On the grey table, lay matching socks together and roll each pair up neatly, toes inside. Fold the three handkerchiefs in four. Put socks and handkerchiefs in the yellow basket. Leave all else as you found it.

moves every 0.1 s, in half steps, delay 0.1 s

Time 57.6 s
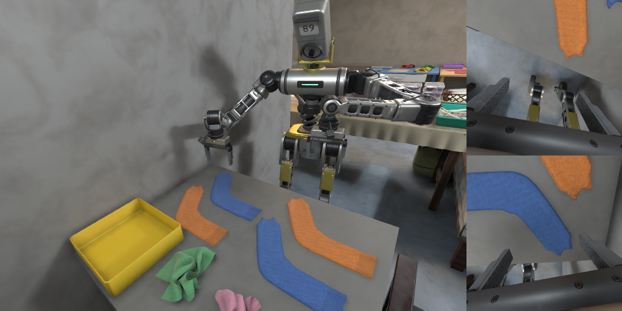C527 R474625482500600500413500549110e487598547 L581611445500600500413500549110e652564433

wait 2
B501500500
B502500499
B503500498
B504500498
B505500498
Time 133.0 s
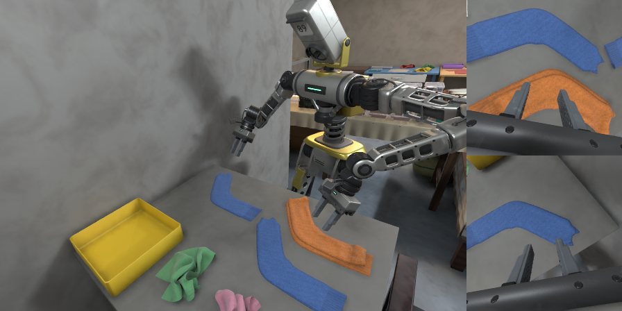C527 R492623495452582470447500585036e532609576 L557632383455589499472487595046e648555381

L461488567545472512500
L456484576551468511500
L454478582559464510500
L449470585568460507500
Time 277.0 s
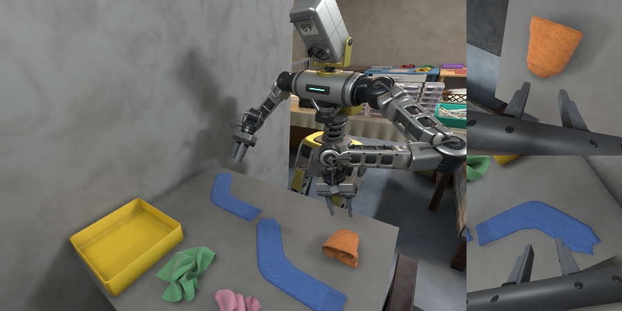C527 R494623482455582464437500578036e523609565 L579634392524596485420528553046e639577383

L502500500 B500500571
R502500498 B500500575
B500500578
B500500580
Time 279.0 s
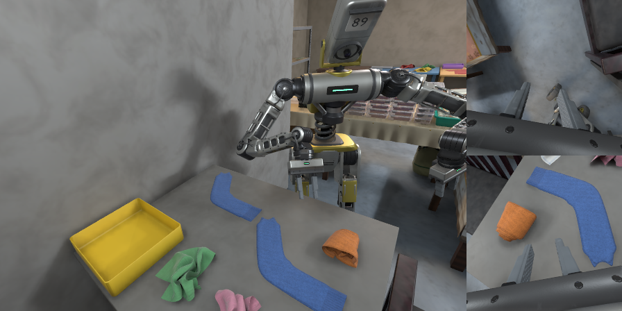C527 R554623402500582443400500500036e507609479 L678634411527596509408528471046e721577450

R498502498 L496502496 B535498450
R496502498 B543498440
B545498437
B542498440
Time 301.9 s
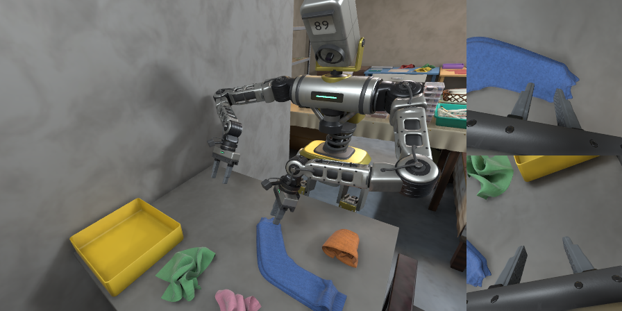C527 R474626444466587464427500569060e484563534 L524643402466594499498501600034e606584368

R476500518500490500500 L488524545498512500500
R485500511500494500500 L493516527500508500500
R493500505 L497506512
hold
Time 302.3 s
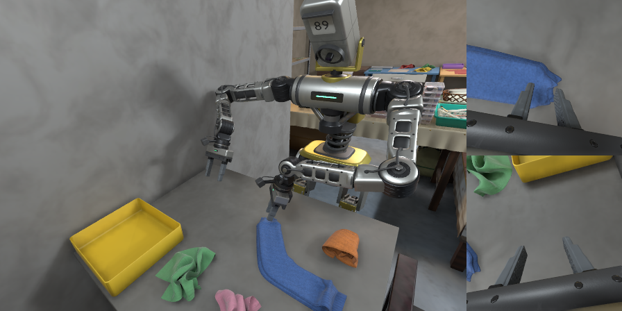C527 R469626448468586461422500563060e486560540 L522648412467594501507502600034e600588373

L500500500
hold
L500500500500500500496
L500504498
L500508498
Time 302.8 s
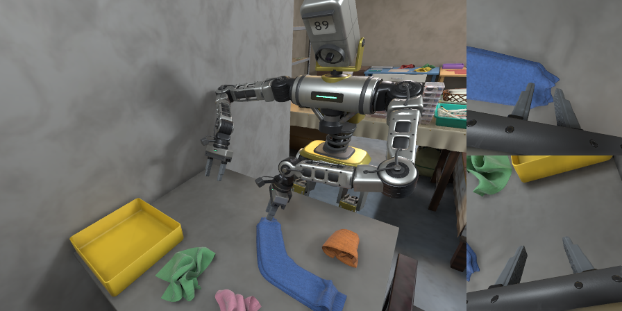C527 R469626449469586461422500563060e486560540 L521648412466594501508502600030e600588373

L500514496
L498518496500500502500
L498522496e500504502
L498522496
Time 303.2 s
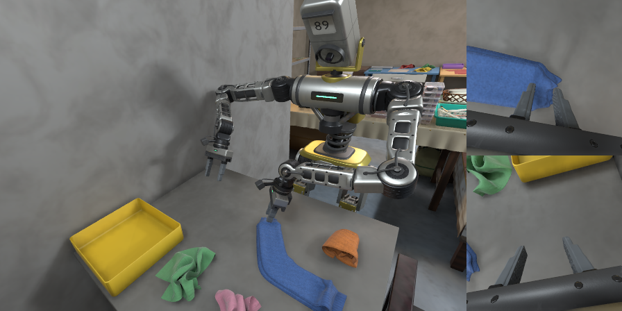C527 R469626449469586461422500563060e486560540 L521651412466594501508502600030e601589373

L498516496
L500510498
hold
hold
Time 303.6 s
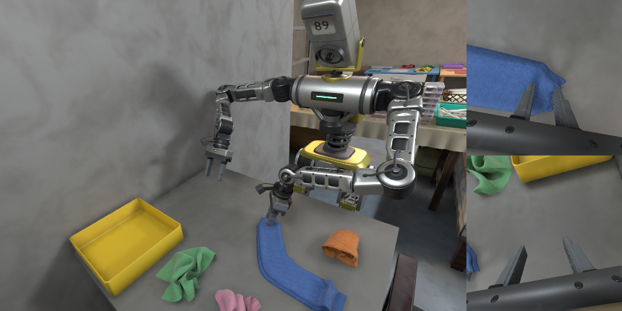C527 R469626449469586461422500563060e486560540 L521654411466594501508502600030e601590374

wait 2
L500502500
hold
L500504500
hold
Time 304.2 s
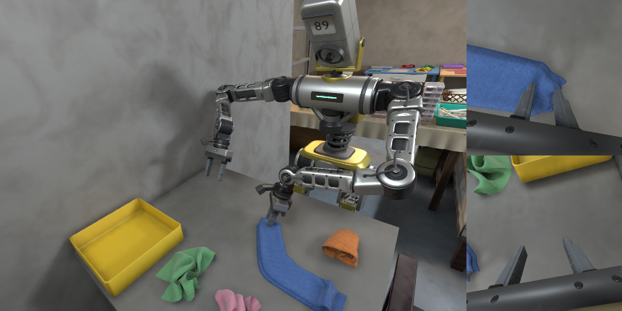C527 R469626449469586461422500563060e486560540 L521655411466594501508502600030e601590374

hold
L500502500
L500504500
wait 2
L500502500500498500496
L500502496
L499504492500500500496
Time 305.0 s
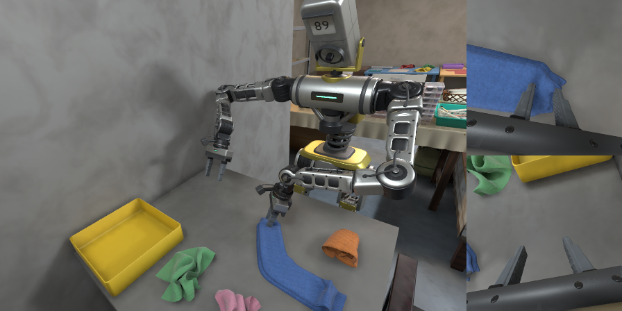C527 R469626449469586461422500563060e486560540 L521655411466594501507502600028e601590374

L499502490500500500496
L499502490500500500496
L499504490500500500496
L501502490500500500496
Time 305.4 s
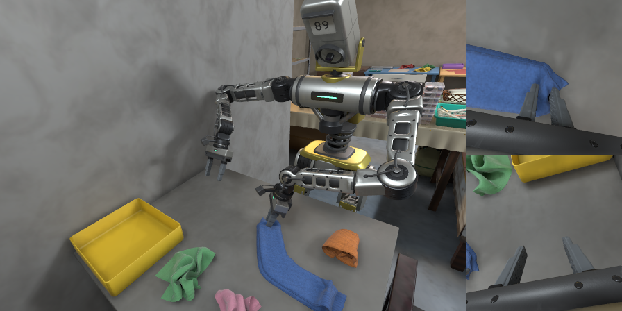C527 R469626449469586461422500563060e486560540 L521655409465594501507502600020e601590374

L501502494500500500496
L500502498500500500496
L500504500500500498496
hold
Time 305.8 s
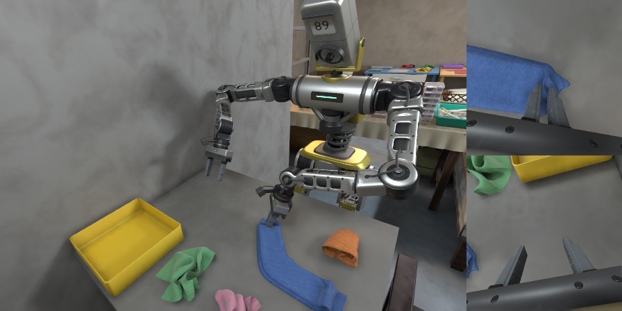C527 R469626449469586461422500563060e486560540 L521655408465594500507502600012e602590373

L500502500500500500497
hold
L502504500500500500497
hold
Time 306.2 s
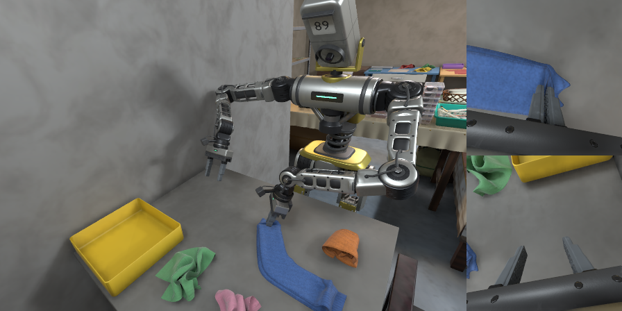C527 R469626449469586461422500563060e486560540 L521655408465594500508502600004e602590373

hold
L500498500504500498505
L500492498510500499500
L501484494520500498500
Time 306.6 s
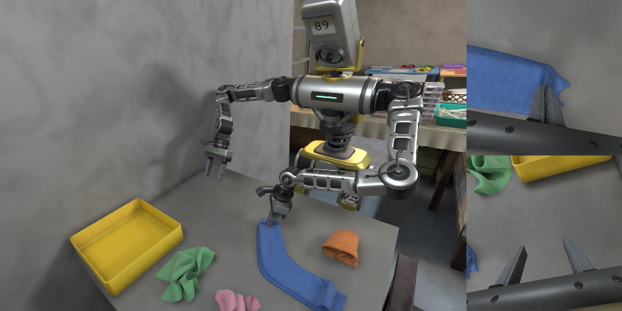C527 R469626449469586461422500563060e486560540 L521655408466594501508501600003e602590373

L501478490526498497500
L499476486530498497500
L497480486530500497500
L498484482530500497500
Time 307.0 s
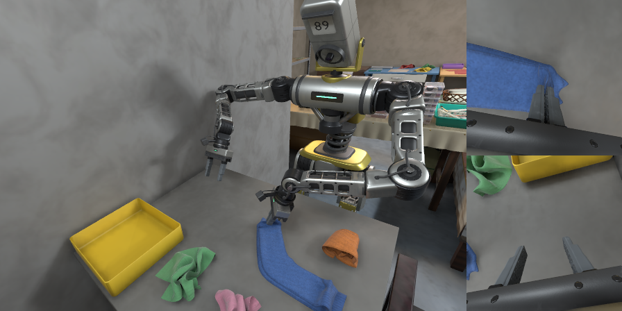C527 R469626449469586461422500563060e486560540 L521651406467593518507484598003e605588371

L498486480530500497500
L498488478530500499500
L498490476530500499500
L498496476530500497500
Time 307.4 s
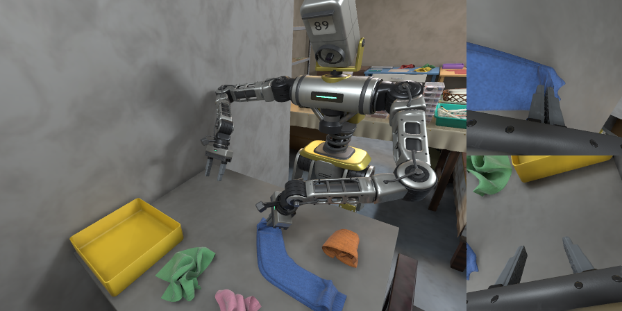C527 R469626449469586461422500563060e486560540 L520647401469586540506459591003e608589370

L498502478530500497500
L498508478530500499500
L498512478528500499500
L500512484522500498500
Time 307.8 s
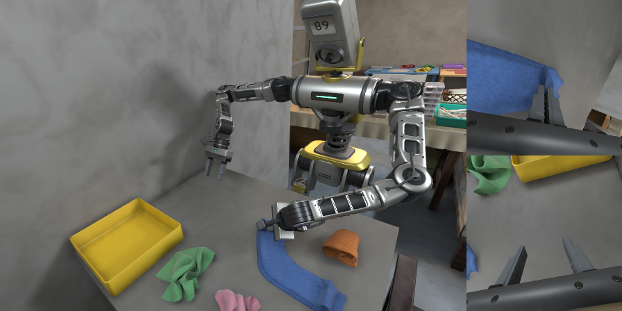C527 R469626449469586461422500563060e486560540 L520648396470575559505440580003e607591372

L499508490514500499500
hold
L500502500
hold
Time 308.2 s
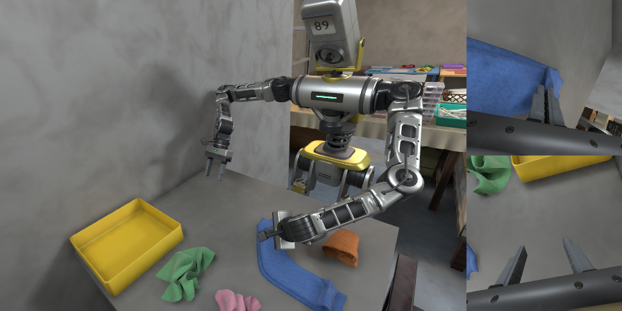C527 R469626449469586461422500563060e486560540 L520649394470570565505433574003e604593374

hold
L500496500
L500492502
L500490504
L502492504
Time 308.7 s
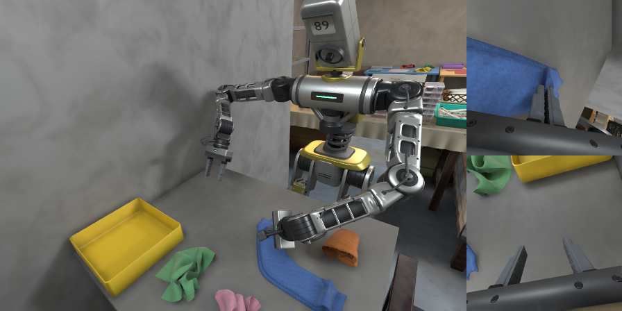C527 R469626449469586461422500563060e486560540 L520649394470570565505433574003e604593374

hold
L500498500
hold
hold
L501498494500500500535
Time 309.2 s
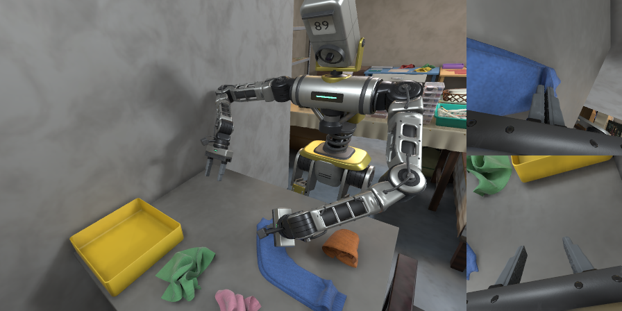C527 R469626449469586461422500563060e486560540 L520648395470570565505433574003e605592374

L499496488498500500500
L498494478488500501500
L499490474476500502500
L500482482470500503500
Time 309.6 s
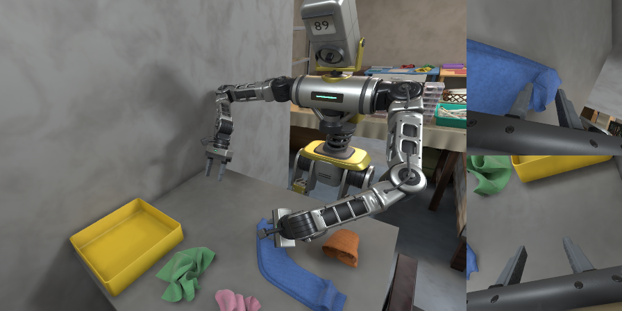C527 R469626449469586461422500563060e486560540 L520647392470572563505436576038e605591373

L498476496470500503500e514470475
L500474502470500503500
L500476504470500501500
L501484510470500501500
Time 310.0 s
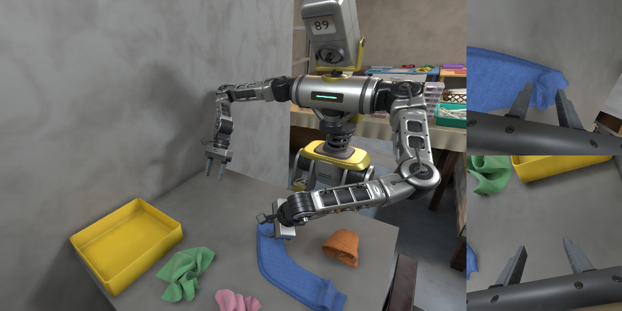C527 R469626449468586461422500563060e486560540 L519643390469582547506452588038e608585368

L500492518470500503500
L503500532470500501500
L502502542472500501500
L501502546472500501500
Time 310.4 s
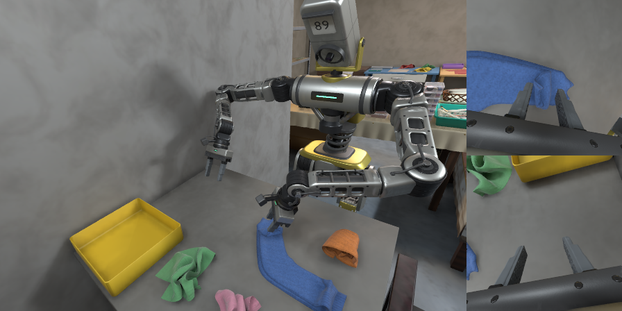C527 R469626449469586461422500563060e486560540 L520640394468591525507476597038e608582366

L504504545474500501500
L504510543482500502500
L502516536488500501500
L503524534492500501500
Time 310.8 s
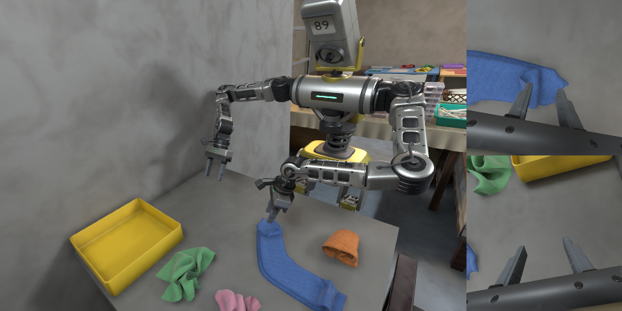C527 R469626449469586461422500563060e486560540 L520641403467594509507493600038e603582368

L503528532492500501500e483510514
L502524524
L501514512496500500500
L502508504
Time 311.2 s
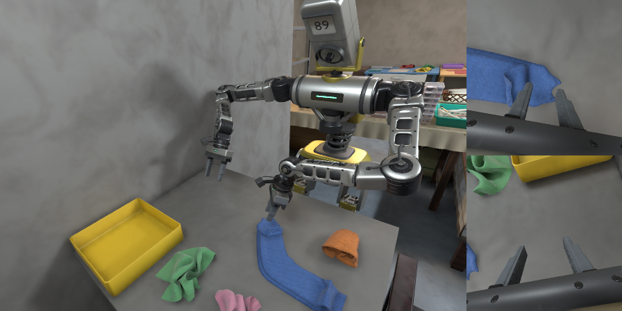C527 R469626449469586461422500563060e486560540 L521646410466594502507500600038e600584371

hold
hold
L500500500
L500500500500500500497
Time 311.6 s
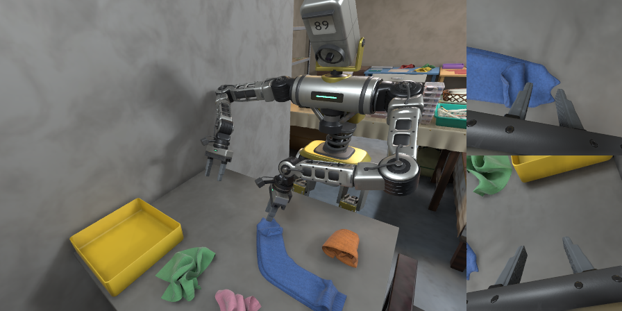C527 R469626449469586461422500563060e486560540 L521647411466594501507501600038e599584371

L500504500
L498508500
L498516500
L500524500500502500500
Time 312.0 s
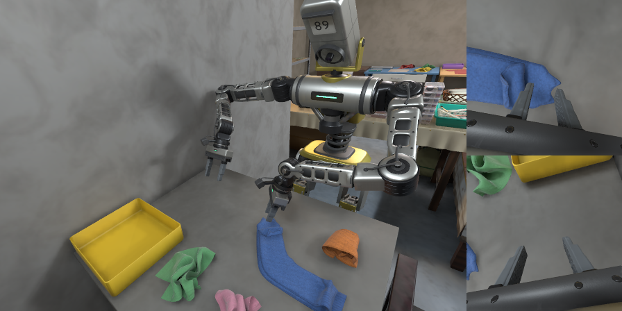C527 R469626449469586461422500563060e486560540 L521649411466594501507501600035e599585372

L500526500
L498524500
L498518500
L498512500
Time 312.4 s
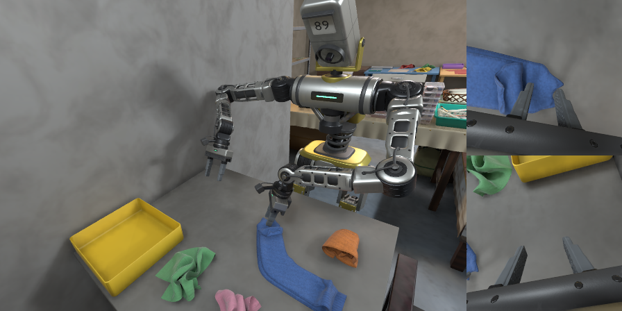C527 R469626449469586461422500563060e486560540 L521654411466594501508501600035e600587373

L498506500
L500502500
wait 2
L500500500
L500502500
L500504500
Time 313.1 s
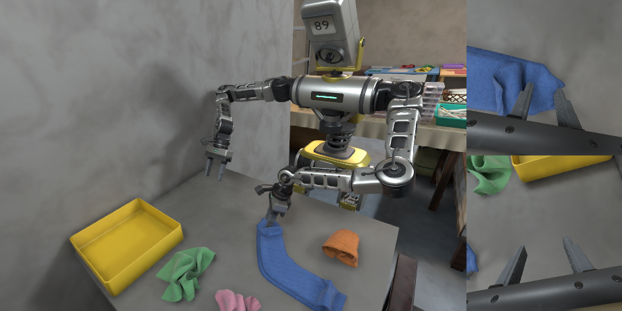C527 R469626449469586461422500563060e486560540 L520655411466594501508501600035e600588374

hold
L500502500
L500504500
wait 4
L500504498500500500496
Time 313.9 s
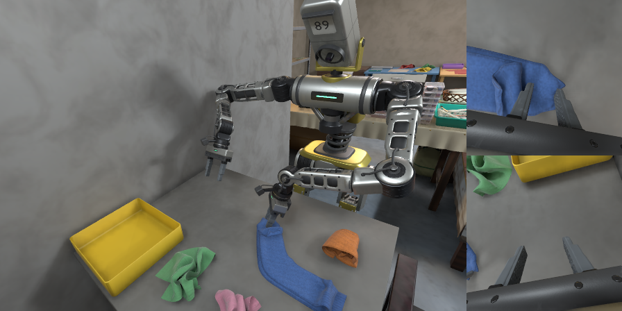C527 R469626449469586461422500563060e486560540 L520656411466594501508501600035e600588374

L501504494
L501504492500500500496
L499502488
L499504488500500500496
